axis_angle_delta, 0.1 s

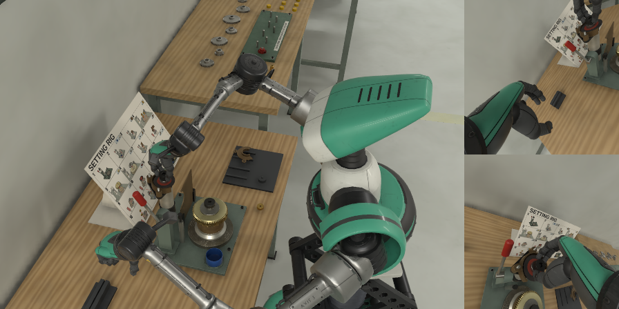R 540 -104 312, 0 0 -100, 72 -69 0, 23, tips 15 29 125, 24 67 125, 6 67 126, -10 41 57, -22 41 52. L 601 204 311, 0 0 -100, -71 70 0, 45, tips 15 -17 124, 23 -77 125, 6 -77 125, -10 -40 66, -21 -39 60. Base. Camera 350 922 1321, 0 -74 -67, -100 0 1

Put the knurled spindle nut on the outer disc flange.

right position: -0.1 -0.2 0.1; rotation: 0.00 0.00 1.00 30.5; gripper: 2.7; thumb: 0.1 -0.1 0.0; index: 0.0 0.3 0.0; middle: 0.0 0.1 0.0; ring: 0.0 0.0 0.0; little: 0.0 0.0 0.1
left position: 0.0 -0.1 0.1; rotation: 0.53 -0.85 -0.04 0.1; gripper: 4.5; thumb: 0.0 0.0 0.0; index: 0.0 0.0 0.0; middle: 0.0 0.0 0.0; ring: 0.0 0.0 0.0; little: 0.0 0.0 0.0
base: 0.0 0.0 0.0
